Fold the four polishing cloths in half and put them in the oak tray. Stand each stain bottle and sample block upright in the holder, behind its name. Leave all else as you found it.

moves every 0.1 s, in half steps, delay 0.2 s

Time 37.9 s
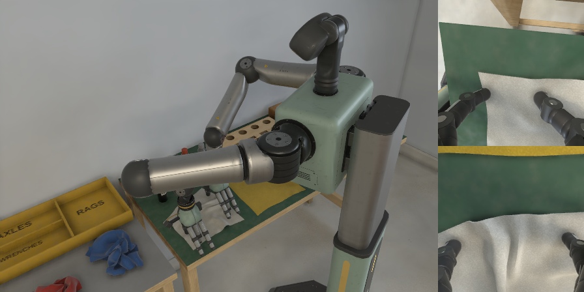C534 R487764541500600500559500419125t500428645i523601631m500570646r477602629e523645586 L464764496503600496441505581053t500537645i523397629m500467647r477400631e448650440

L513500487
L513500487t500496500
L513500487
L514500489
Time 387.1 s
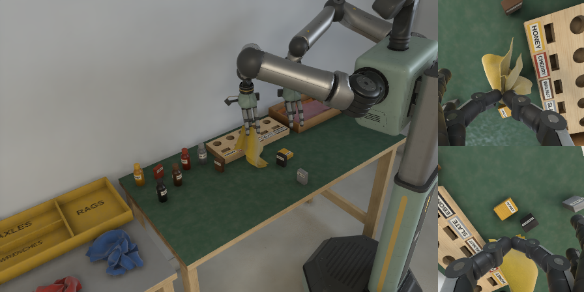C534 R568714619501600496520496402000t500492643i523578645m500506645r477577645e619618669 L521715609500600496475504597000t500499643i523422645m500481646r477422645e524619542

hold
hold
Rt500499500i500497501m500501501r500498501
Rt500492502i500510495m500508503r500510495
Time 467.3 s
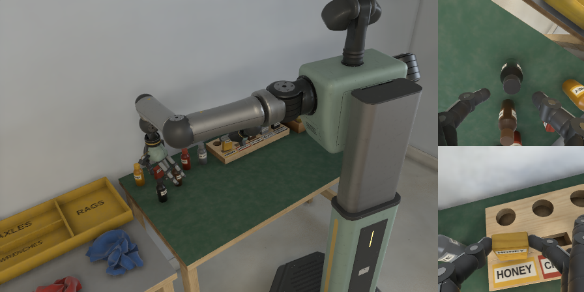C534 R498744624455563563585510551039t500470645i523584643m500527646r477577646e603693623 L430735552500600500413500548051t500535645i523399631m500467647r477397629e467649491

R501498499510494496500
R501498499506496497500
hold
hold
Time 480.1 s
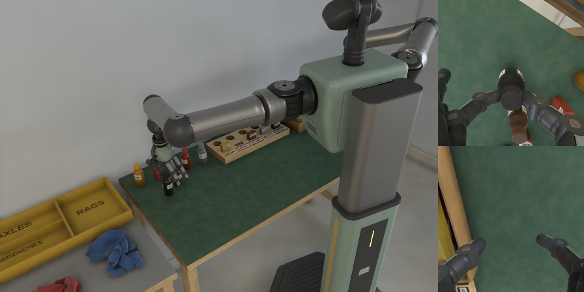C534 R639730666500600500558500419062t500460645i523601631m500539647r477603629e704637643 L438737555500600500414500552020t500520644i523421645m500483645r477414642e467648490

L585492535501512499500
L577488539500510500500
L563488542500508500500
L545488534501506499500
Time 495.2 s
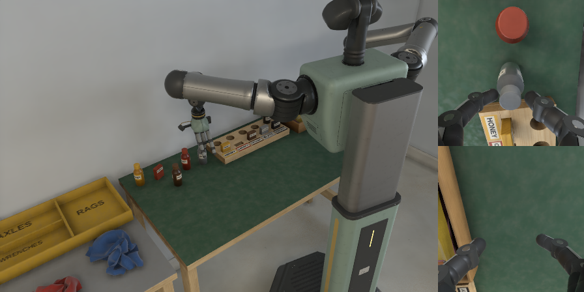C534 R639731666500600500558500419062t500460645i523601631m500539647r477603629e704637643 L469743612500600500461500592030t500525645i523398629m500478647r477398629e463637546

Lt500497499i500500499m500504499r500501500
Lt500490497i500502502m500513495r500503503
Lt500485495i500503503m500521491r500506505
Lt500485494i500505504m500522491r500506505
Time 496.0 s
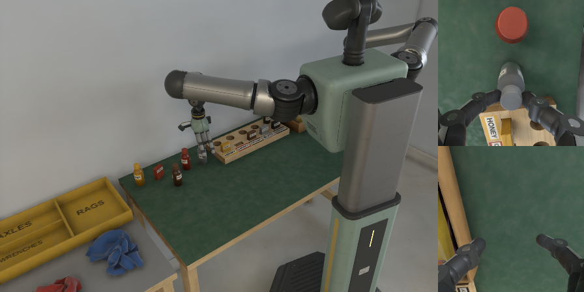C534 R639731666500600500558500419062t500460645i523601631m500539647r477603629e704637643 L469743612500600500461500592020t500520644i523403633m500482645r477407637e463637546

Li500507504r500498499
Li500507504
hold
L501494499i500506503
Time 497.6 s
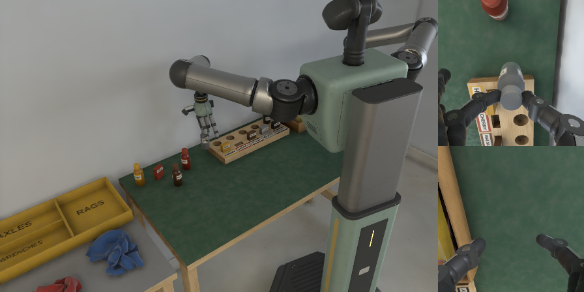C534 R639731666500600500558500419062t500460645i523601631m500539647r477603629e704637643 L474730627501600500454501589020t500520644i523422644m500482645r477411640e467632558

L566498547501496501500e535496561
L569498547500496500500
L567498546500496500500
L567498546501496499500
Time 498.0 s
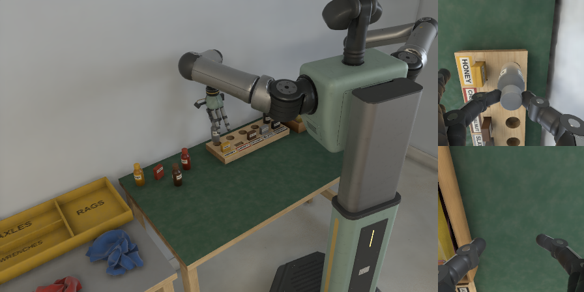C534 R639730666500600500558500419062t500460645i523601631m500539647r477603629e704637643 L487730639500600500450500587020t500520644i523422644m500482646r477411640e474631571

L569498547503496500500
L567498546501496501500
L569498547500496500500
L566498547500494500500
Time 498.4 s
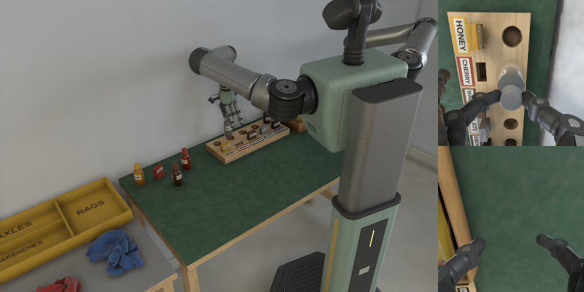C534 R639731666500600500558500419062t500460645i523601631m500539647r477603629e704637643 L501730649500600500447500585020t500520644i523422644m500482646r477411640e482633582

L567498546
L566498544501496499500e563504550
L560498542501496499500
L555498539
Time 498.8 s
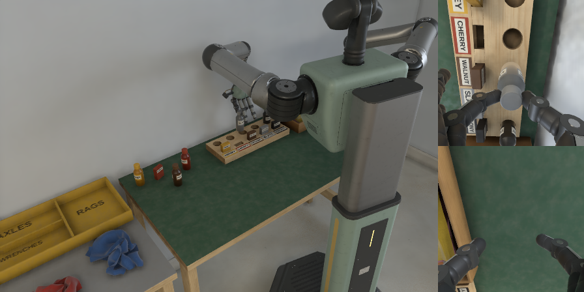C534 R639731666500600500558500419062t500460645i523601631m500539647r477603629e704637643 L517730660500600499445500583020t500520644i523422644m500482646r477411640e494634594

L546502530501498501500
L535504524
L527508519
L520508512501498499500
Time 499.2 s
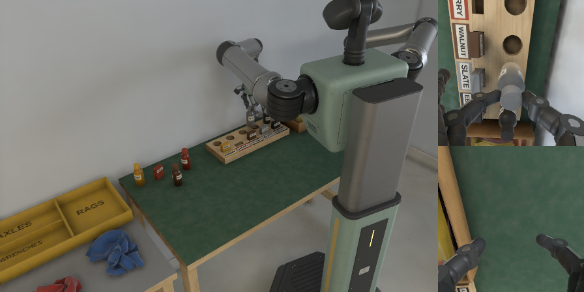C534 R639731666500600500558500419062t500460645i523601631m500539647r477603629e704637643 L529730669500600500443500582020t500520644i523422644m500482646r477411640e506635602

L510506504
L504502501
hold
hold
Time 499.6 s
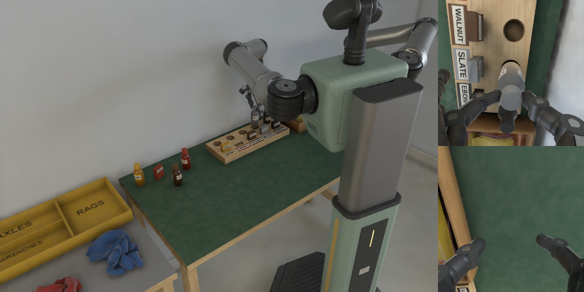C534 R639731666500600500558500419062t500460645i523601631m500539647r477603629e704637643 L534732673500600500442500581020t500520644i523422644m500482646r477411640e511637605

hold
hold
hold
L497498494
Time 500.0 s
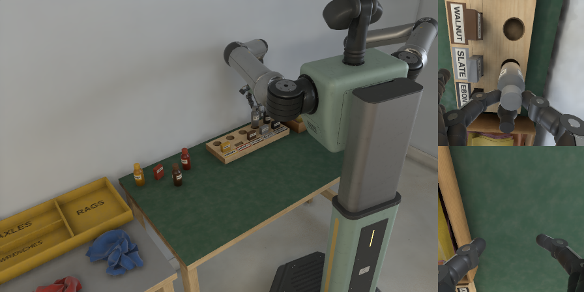C534 R639731666500600500558500419062t500460645i523601631m500539647r477603629e704637643 L534733673500600500442500581020t500520644i523422644m500482646r477411640e512638605

L496498493
hold
hold
hold
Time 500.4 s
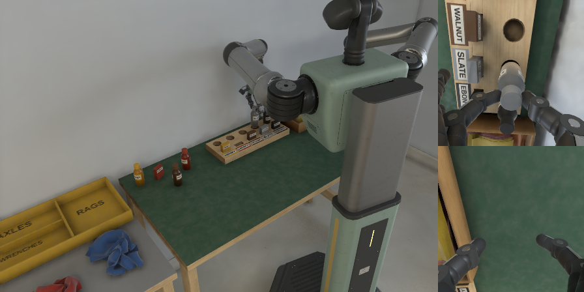C534 R639731666500600500558500419062t500460645i523601631m500539647r477603629e704637643 L534733672500600500442500581020t500520644i523422644m500482646r477411640e511638605

L500500497
L501502496
L500506494
L499508496
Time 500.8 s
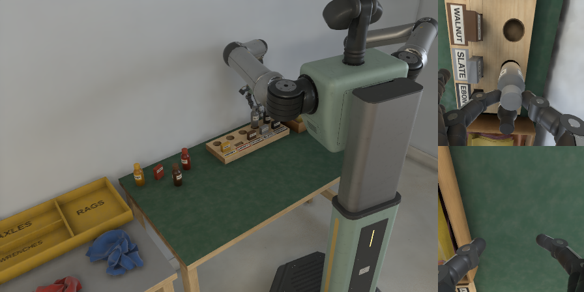C534 R639731666500600500558500419062t500460645i523601631m500539647r477603629e704637643 L534733672500600500442500581020t500520644i523422644m500482646r477411640e511638605

L499508496
L500508497
L500508497
L500508497
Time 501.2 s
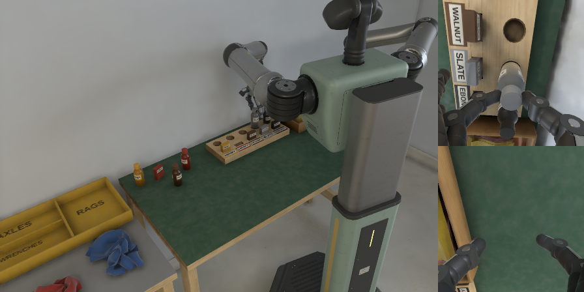C534 R639731666500600500558500419062t500460645i523601631m500539647r477603629e704637643 L534735672500600500442500581020t500520644i523422644m500482646r477411640e511639605

L500508497
L499508496
L499508496
L499510496
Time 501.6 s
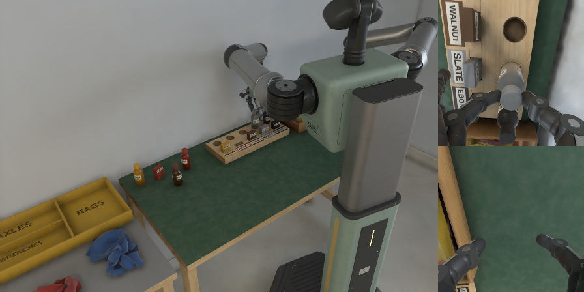C534 R639731666500600500558500419062t500460645i523601631m500539647r477603629e704637643 L534737672500600500442500581020t500520644i523422644m500482646r477411640e511640605

L499510496
L499508496
L500504497
L500502497
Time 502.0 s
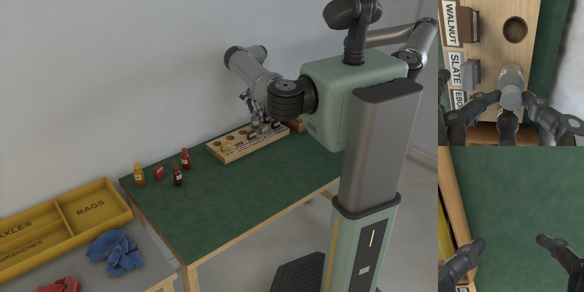C534 R639731666500600500558500419062t500460645i523601631m500539647r477603629e704637643 L534740672500600500442500581020t500520644i523422644m500482646r477411640e511642605

L499502496
hold
hold
hold
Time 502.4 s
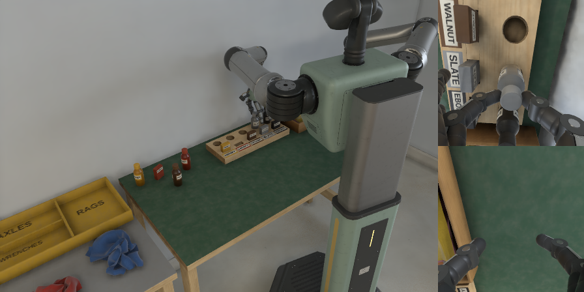C534 R639731666500600500558500419062t500460645i523601631m500539647r477603629e704637643 L534741672500600500442500581020t500520644i523422644m500482645r477411640e512643606

Lt500492498m500511497
Lt500501500m500501500
Lm500499500
hold
Lt500501500
Lm500499500
Lt500505500i500498499m500495500r500499499
Lt500510500i500489494m500489500r500493495
Lt500513500i500486492m500488500r500494496
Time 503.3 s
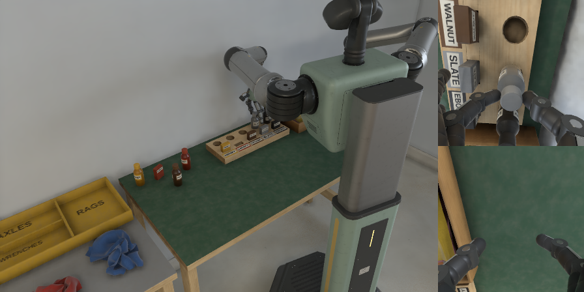C534 R639731666500600500558500419062t500460645i523601631m500539647r477603629e704637643 L534741672500600500442500581025t500523644i523422644m500480646r477411640e512643606

Lt500510500i500483490m500490500r500489491
L499498499i500487491
Li500490493r500493494
Lr500495496
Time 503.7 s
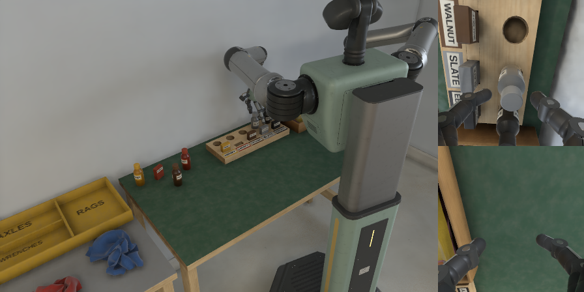C534 R639731666500600500558500419062t500460645i523601631m500539647r477603629e704637643 L534741672500600500442500581048t500534645i523405635m500468646r477404635e512643606

Li500497497
L499492496i500499499m500500501
L499482496i500499499
L499468496
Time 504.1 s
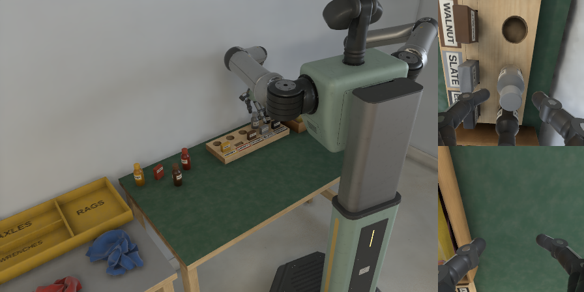C534 R639731666500600500558500419062t500460645i523601631m500539647r477603629e704637643 L534741672500600500442500581052t500535644i523399630m500466646r477398629e512643606

L496458493
L485458479500498500500r500500499
L465470459500496500500e459470476
L447482440500492500500r500499499e440468461
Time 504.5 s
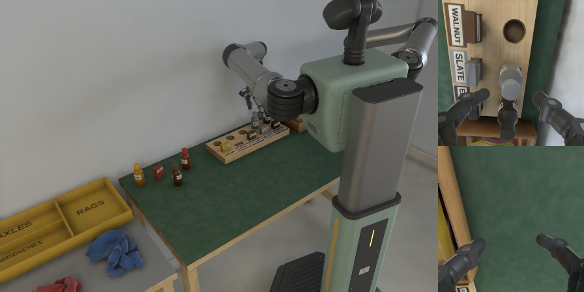C534 R639731666500600500558500419062t500460645i523601631m500539647r477603629e704637643 L533734672500600500442500581052t500535645i523397629m500466647r477398630e510639605

L436492429500492500500e430476451
L433498423499492499500e428484444
L433500423499490499500e433492443
L434496424500490500500e434500439
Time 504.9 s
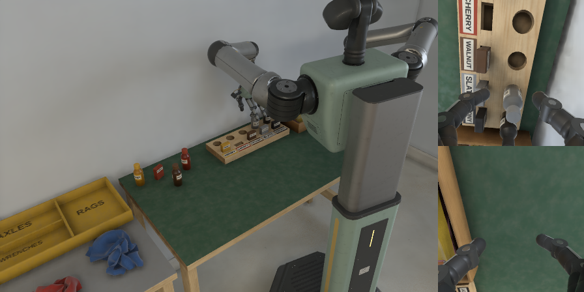C534 R639731666500600500558500419062t500460645i523601631m500539647r477603629e704637643 L521731659500600500437499578052t500535645i523397629m500466647r477397629e497632596

L433498423500490500500e437500433
L433498423499492499500
L431498424497492500500
L433498426499490501500
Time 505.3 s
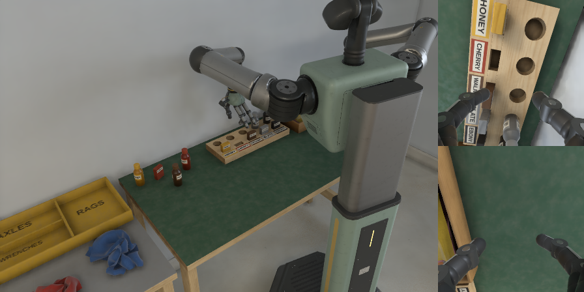C534 R639731666500600500558500419062t500460645i523601631m500539647r477603629e704637643 L507731643500600501432500573052t500535645i523397629m500466647r477397629e481631581

L434498424500490500500
L436498426500492500500
L434500424500492500500
L434500424500490500500e472504423
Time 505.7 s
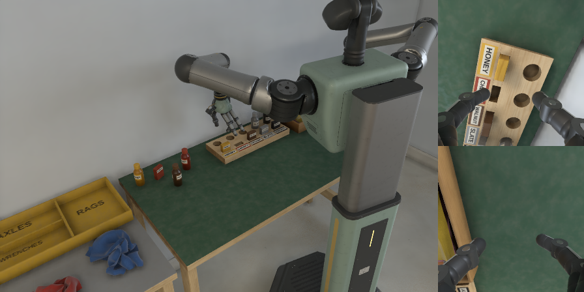C534 R639731666500600500558500419062t500460645i523601631m500539647r477603629e704637643 L492730627500600500427500568052t500535645i523397629m500466647r477397629e470631564

L433498426499488501500
L434498427497488500500
L431500427499488499500
L431502427500488500500
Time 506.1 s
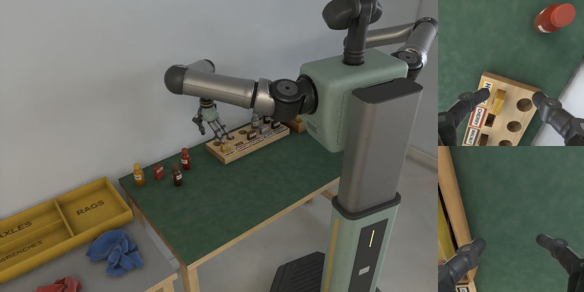C534 R639731666500600500558500419062t500460645i523601631m500539647r477603629e704636643 L477730611500600500422500562052t500535645i523397629m500466647r477397629e463633546

L433502429500486500500
L433502429499486501500
L433502426499486501500
L437500430500488500500
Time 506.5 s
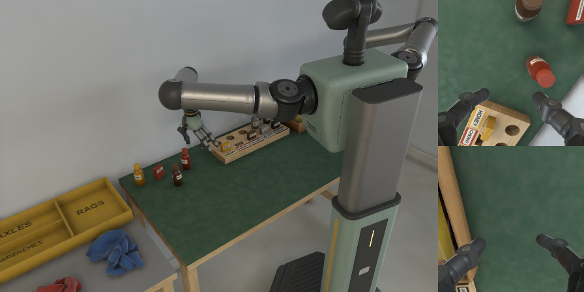C534 R639731666500600500558500419062t500460645i523601631m500539647r477603629e704637643 L461731595501600500416500554052t500535645i523397629m500466647r477397629e460637527

L438500434501488501500
L448502444500490503500
L461504457499492501500
L476508473
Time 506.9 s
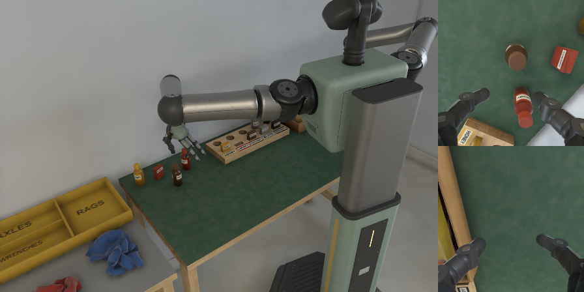C534 R639730666500600500558500419062t500460645i523601631m500539647r477603629e704637643 L447732581500600500411500546052t500535645i523397629m500466647r477397629e461642513

L490512487499498501500
L497510494
hold
hold
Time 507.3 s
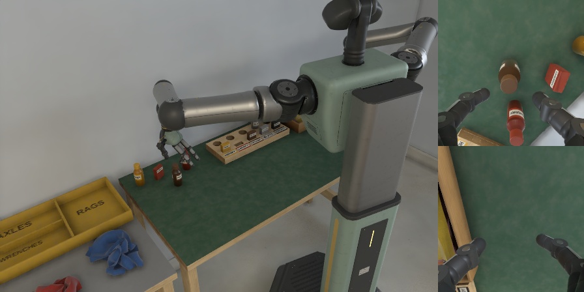C534 R639730666500600500558500419062t500460645i523601631m500539647r477603629e704637643 L442734576500600499410500544052t500535645i523397629m500466647r477397629e462644508

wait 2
L503498500
L504498501
L504496501
hold
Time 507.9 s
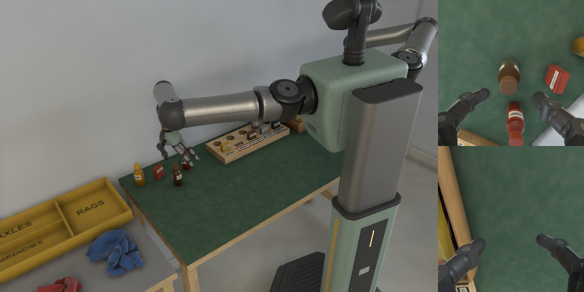C534 R639730666500600500558500419062t500460645i523601631m500539647r477603629e704637643 L442734576500600499410500544052t500535645i523397629m500466647r477397629e462644508

L504498499
hold
hold
L501502499
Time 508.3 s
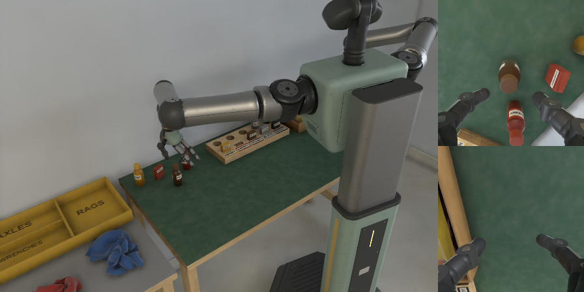C534 R639730666500600500558500419062t500460645i523601631m500539647r477603629e704637643 L443734576500600499410500544052t500535645i523397629m500466647r477397629e462644509

L503508497
L504518496501498499500
L506526494
L504528496
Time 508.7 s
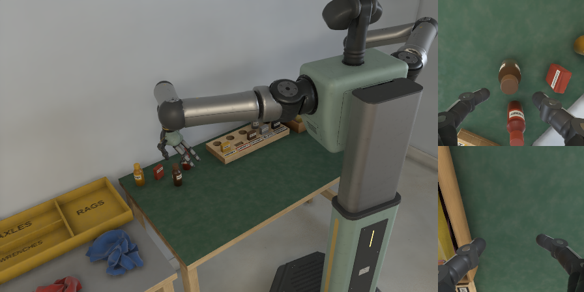C534 R639730666500600500558500419062t500460645i523601631m500539647r477603629e704637643 L443735576500600499410500544052t500535645i523397629m500466647r477397629e462644509

L503524497
L504518499
L503510500
L501504499
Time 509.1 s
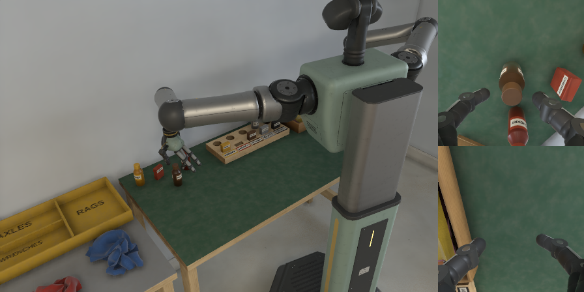C534 R639730666500600500558500419062t500460645i523601631m500539647r477603629e704637643 L443741575500600500410500543052t500535645i523397629m500466647r477397629e461645509

hold
hold
Lt500499501m500502500
Lt500496501m500505500
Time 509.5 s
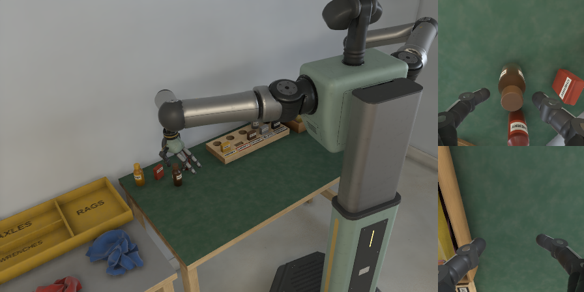C534 R639730666500600500558500419062t500460645i523601631m500539647r477603629e704637643 L443743576500600500410500543052t500536645i523397629m500466647r477397629e461646509

Lt500492500m500508499
Lt500490500m500510500
Lt500488500m500511500
Lt500498500m500503500
Lt500493498i500503502m500510497r500503503
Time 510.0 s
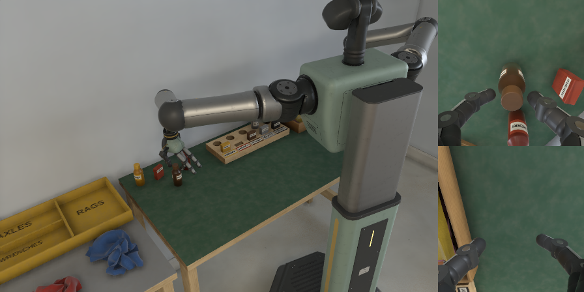C534 R639730666500600500558500419062t500460645i523601631m500539647r477603629e704637643 L443743576500600500410500543036t500528645i523397629m500475647r477397629e461646509

Lt500498500i500499500m500502500r500501500
Lt500495500i500499499m500503500
Lt500499500m500501500
Lt500493498i500503503m500512496r500499499
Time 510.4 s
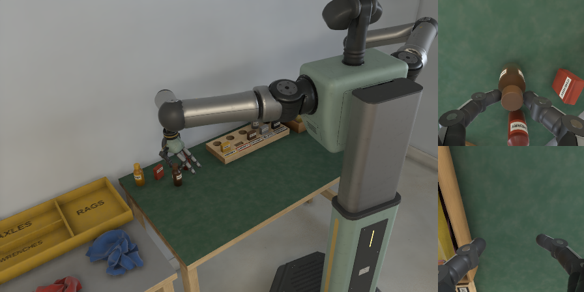C534 R639730666500600500558500419062t500460645i523601631m500539647r477603629e704637643 L443743576500600500410500543024t500523645i523399630m500481646r477399631e461646509

Lt500488495i500506505m500520491r500501501
Lt500486494m500522490r500504503
Lt500484494i500506505m500522490r500506504
Lt500485495i500506505m500522491r500506504
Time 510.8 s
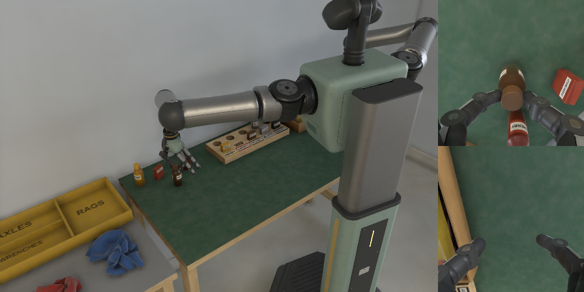C534 R639730666500600500558500419062t500460645i523601631m500539647r477603629e704637643 L443743576500600500410500543020t500521644i523401632m500483645r477403634e461646509

Li500507505r500507504
Li500507505r500507504
Li500507504r500507504
Li500506504r500507504
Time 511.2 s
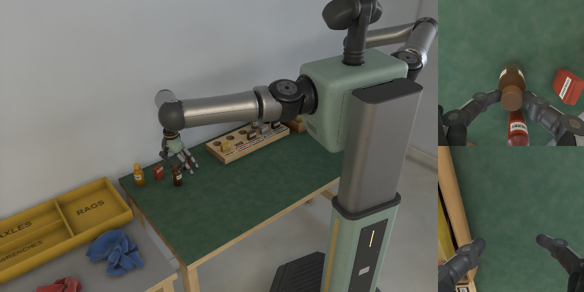C534 R639730666500600500558500419062t500460645i523601631m500539647r477603629e704637643 L443743576500600500410500543020t500521644i523409638m500483646r477411639e461646509

Li500505503r500507504
L503492500i500505502
L503484500i500502501r500504502
L504474499i500502501
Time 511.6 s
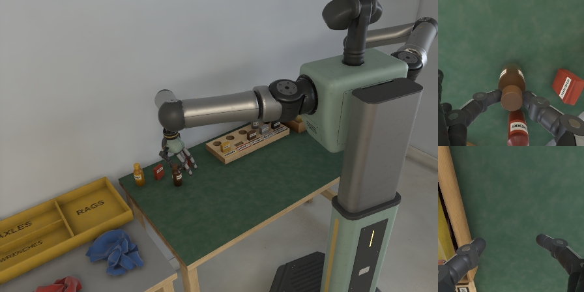C534 R639730666500600500558500419062t500460645i523601631m500539647r477603629e704637643 L443743576500600500410500543020t500521644i523415642m500483646r477419644e461646509

L507466501i500504502
L517468509500504500500i500503501r500501500
L531472520500506500500
L546478533500508500500i500502501
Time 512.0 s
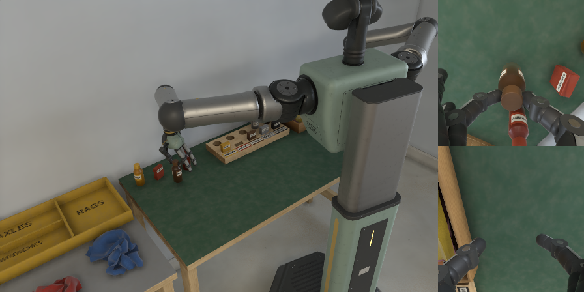C534 R639730666500600500558500419062t500460645i523601631m500539647r477603629e704637643 L444738576500600500410500543020t500521644i523419644m500483646r477422645e462645508

L559482543500512500500e495476538
L569484550500514500500e494472548
L569484553501514501500
L563488556500514500500
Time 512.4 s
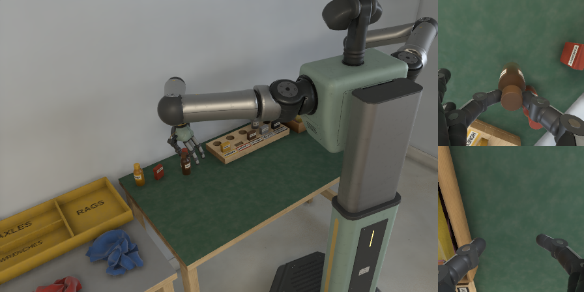C534 R639731666500600500558500419062t500460645i523601631m500539647r477603629e704637643 L455734584500600500413500550020t500521644i523422645m500483646r477422645e461642513

L552488564500514500500
L539490574500514500500
L526490578501514499500
L522492582501514499500
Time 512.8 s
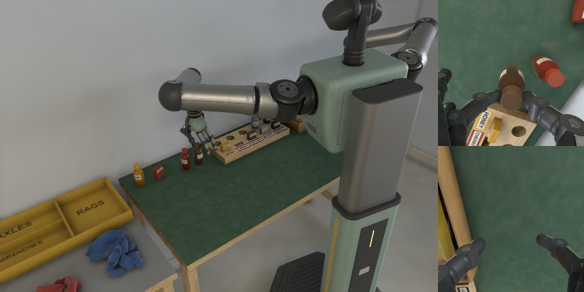C534 R639730666500600500558500419062t500460645i523601631m500539647r477603629e704637643 L467732598499600500419500559020t500521644i523422645m500483646r477422645e460638526

L520492584500514500500
L522492582500514500500
L523490581501514501500
L532492572501514501500e529488578
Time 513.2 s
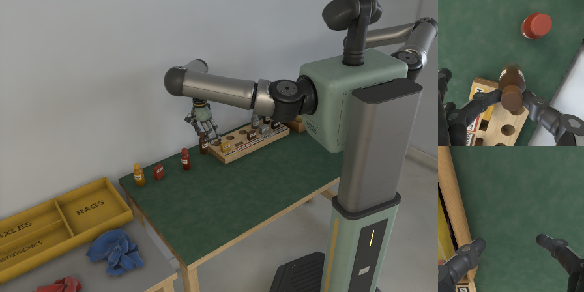C534 R639731666500600500558500419062t500460645i523601631m500539647r477603629e704637643 L472730617500600500426500567020t500521644i523422645m500483646r477422645e463634545

L546494567503512500500e533488577
L560496559500508500500
L566498550500506500500
L569498550503508500500
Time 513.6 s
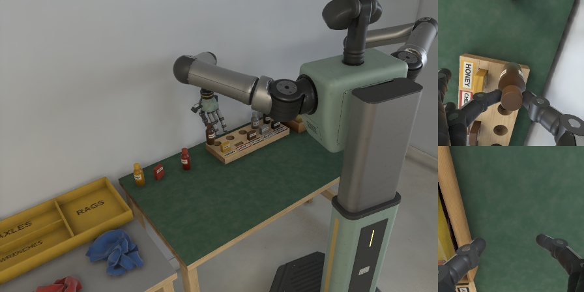C534 R639731666500600500558500419062t500460645i523601631m500539647r477603629e704636643 L481729633500600500433500574020t500521644i523422645m500483646r477422645e469631562

L569498550503508500500
L569498550500506500500
L570500552500506500500
L566498550501506501500
